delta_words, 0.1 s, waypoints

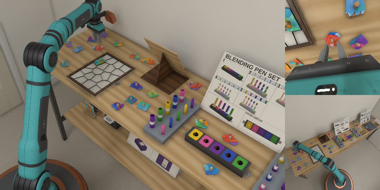R -282 1028 1553, 0 100 0, -74 1 67, 27. Base. Camera 1092, 0 69 72, 100 1 0

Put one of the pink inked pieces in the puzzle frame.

R left 1 down 25 B500500500
